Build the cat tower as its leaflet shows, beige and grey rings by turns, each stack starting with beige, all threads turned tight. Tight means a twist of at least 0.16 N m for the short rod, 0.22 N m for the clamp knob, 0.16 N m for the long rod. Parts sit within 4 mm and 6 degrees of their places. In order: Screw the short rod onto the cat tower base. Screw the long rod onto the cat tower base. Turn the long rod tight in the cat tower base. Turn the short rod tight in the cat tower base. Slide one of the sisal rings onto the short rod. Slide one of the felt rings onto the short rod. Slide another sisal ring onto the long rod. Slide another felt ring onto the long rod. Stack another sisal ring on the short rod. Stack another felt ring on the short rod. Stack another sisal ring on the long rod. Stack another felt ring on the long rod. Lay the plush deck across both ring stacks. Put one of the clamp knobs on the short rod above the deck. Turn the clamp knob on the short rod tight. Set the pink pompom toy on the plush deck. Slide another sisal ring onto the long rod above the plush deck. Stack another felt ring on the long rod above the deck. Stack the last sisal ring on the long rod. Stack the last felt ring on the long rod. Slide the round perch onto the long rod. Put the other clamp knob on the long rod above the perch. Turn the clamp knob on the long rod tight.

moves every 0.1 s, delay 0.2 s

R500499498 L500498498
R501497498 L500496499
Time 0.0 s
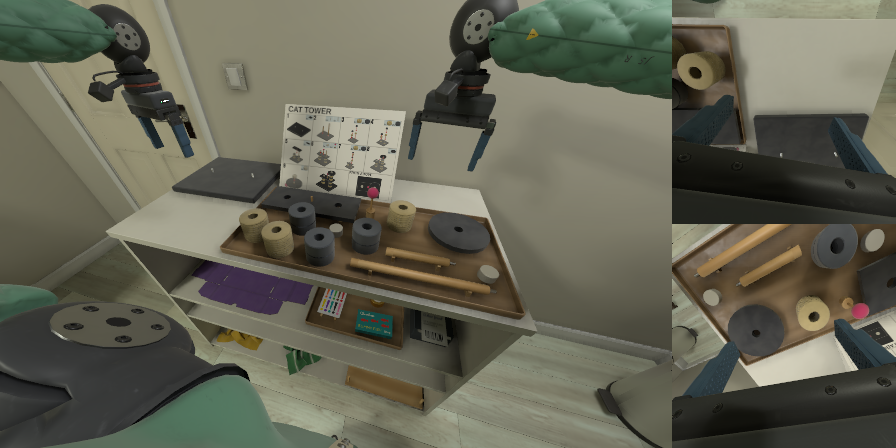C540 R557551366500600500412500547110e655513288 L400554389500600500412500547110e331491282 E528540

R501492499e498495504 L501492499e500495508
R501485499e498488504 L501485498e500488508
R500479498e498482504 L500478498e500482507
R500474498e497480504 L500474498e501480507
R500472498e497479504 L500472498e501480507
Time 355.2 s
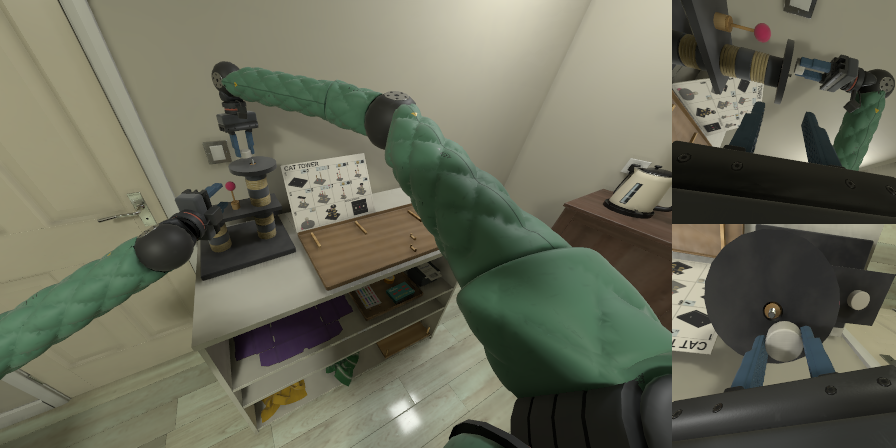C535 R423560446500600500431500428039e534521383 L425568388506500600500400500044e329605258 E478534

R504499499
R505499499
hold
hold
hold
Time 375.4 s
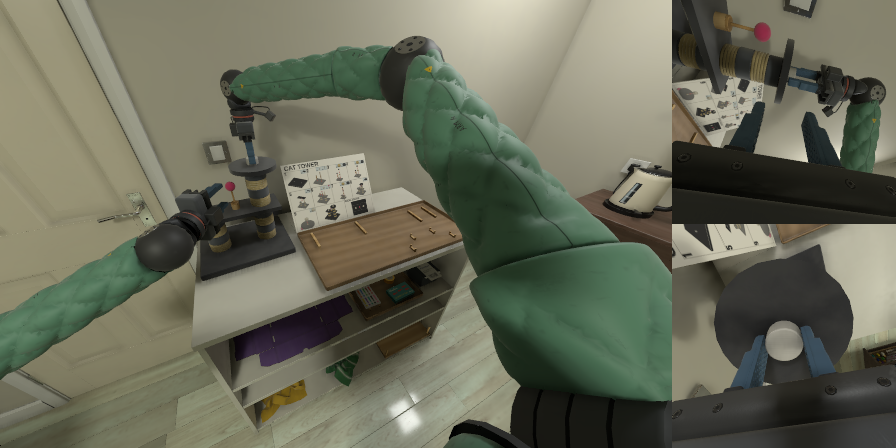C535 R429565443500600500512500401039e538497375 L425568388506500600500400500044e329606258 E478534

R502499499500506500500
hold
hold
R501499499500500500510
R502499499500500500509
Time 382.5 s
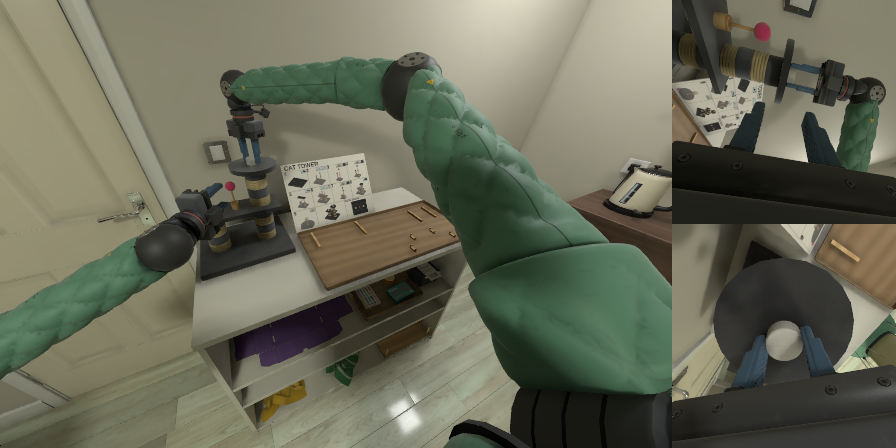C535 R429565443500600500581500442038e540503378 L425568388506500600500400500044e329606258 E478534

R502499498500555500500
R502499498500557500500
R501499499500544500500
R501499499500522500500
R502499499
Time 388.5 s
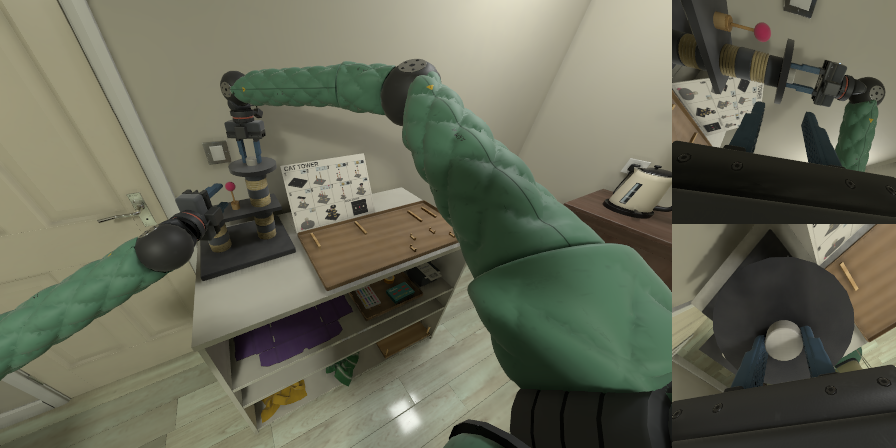C535 R429566443500600500597500476039e541506380 L425568388506500600500400500044e329606258 E478534

R503499499500552499500
R503499499500551499500
R503499499500552500500e484496496
R502499499500552500500
R502499498500553500500
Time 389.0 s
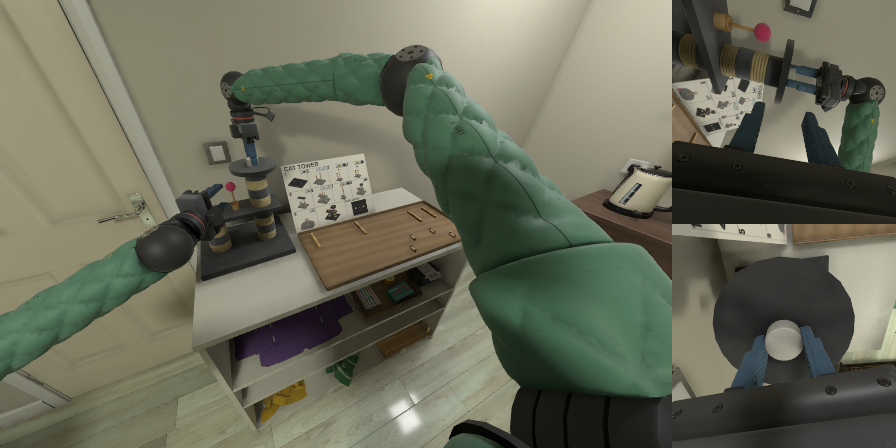C535 R429566443500600500547500412039e540503378 L425569388506500600500400500044e329606258 E478534

R502499499500541500500
R503499499500522500500
hold
hold
R502499499500502500516
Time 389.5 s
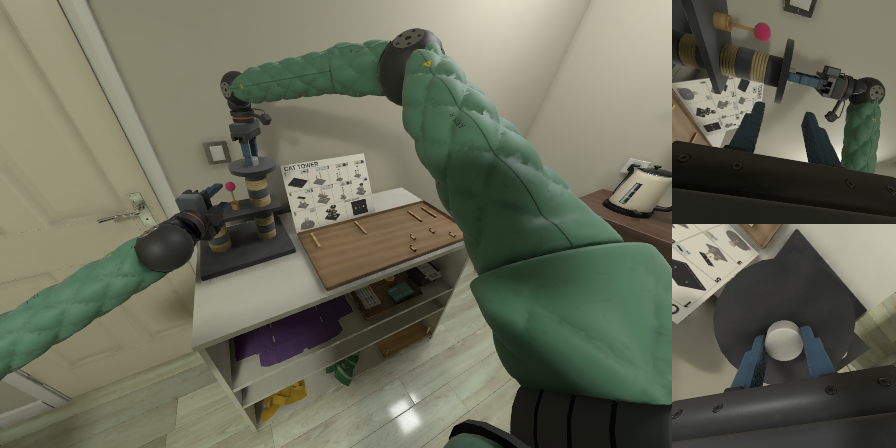C535 R429566443500600500485500401038e538497375 L425568388506500600500400500044e329606258 E478534

hold
hold
hold
R502497499
R502491499
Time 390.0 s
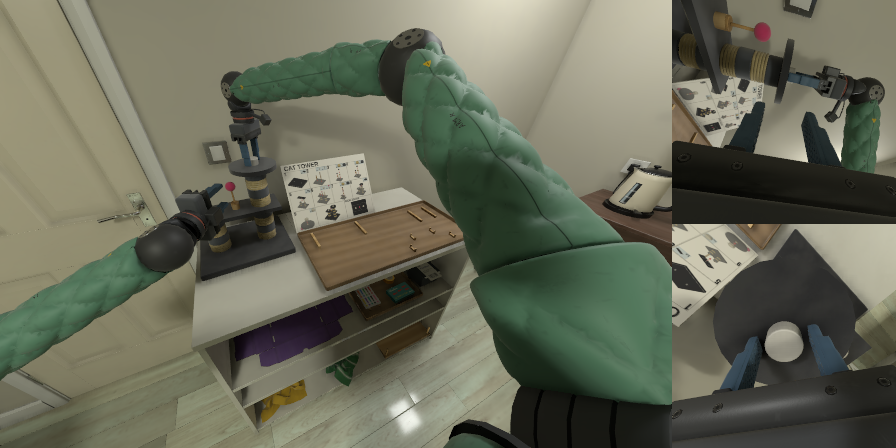C535 R429566443500600500483500401054e538497375 L425568388506500600500400500044e329606258 E478534

R502483498
R504471496500499500500
R510464493500497500500
R522467485500492500500
R534478477500488500500
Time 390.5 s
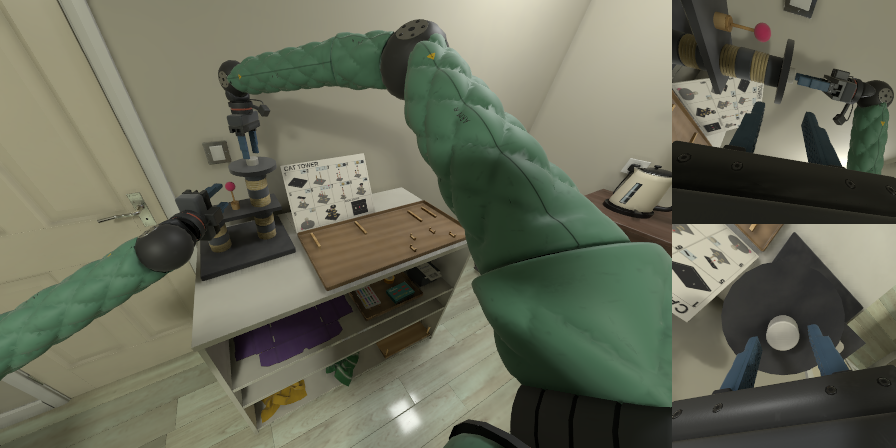C535 R430557442500600500484500401054e538495374 L425568388506500600500400500044e329606257 E478534

R540486473500486500500
R540490472499486500500
R536493473499486500500e533497498
R531494477499488500500
R522494484500492499500
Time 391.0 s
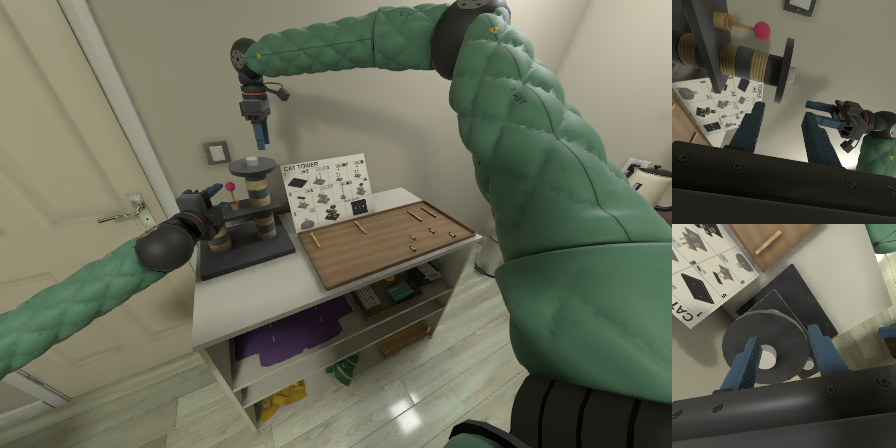C535 R447548430500600500506500400054e558487371 L425568388506500600500400500044e329606258 E478534

R515497489500495499500
R506498494
R503498498499499500500
hold
R501499499
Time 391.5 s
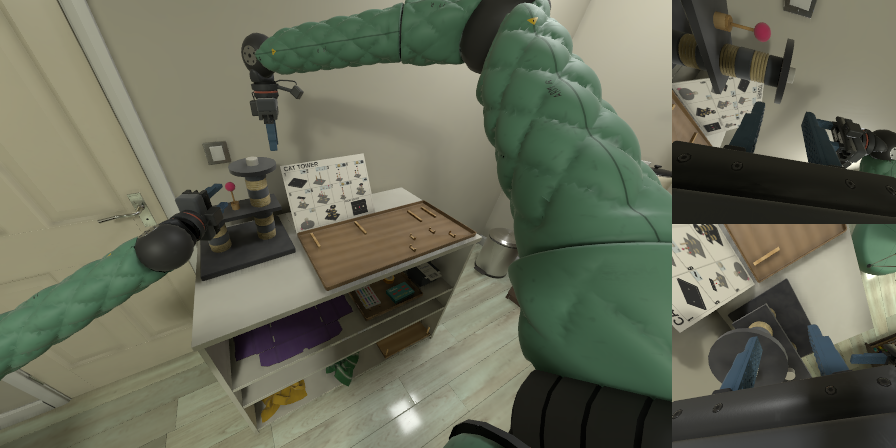C535 R455547424500600500517500402054e570484369 L424568388506500600500400500044e329606258 E478534

hold
hold
hold
hold
hold
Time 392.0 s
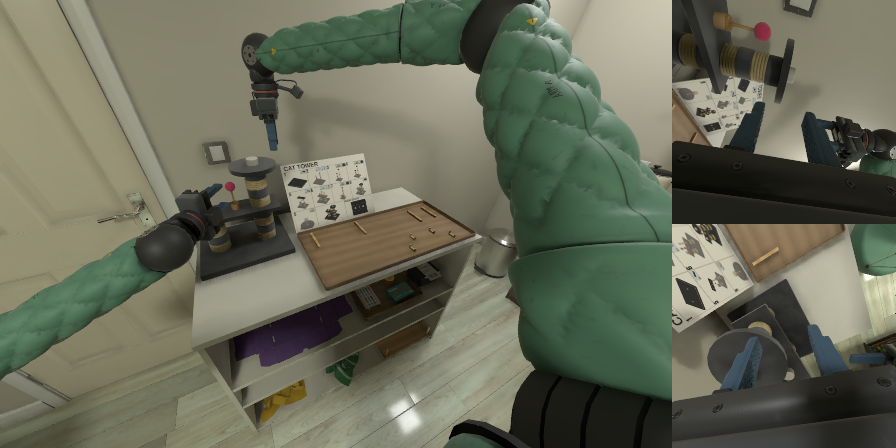C535 R455547424500600500518499402054e570484369 L425568388506500600500400500044e329606258 E478534

hold
hold
hold
hold
hold
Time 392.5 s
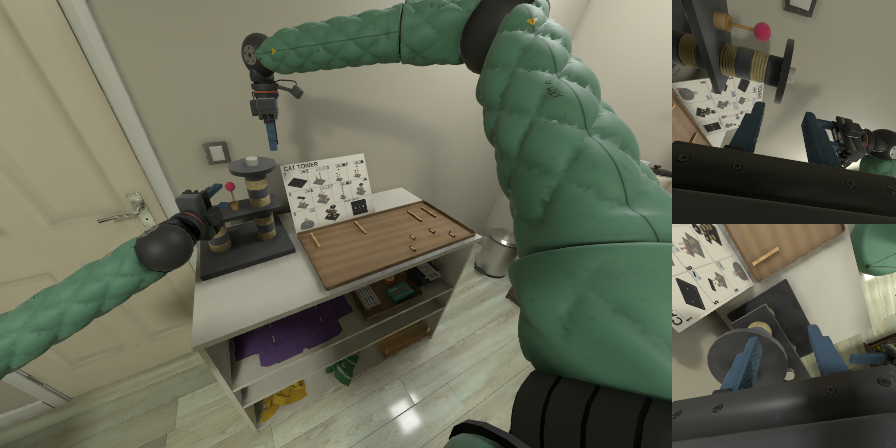C535 R455547424500600499518499402054e570484369 L425568388506500600500400500044e329606258 E478534

done
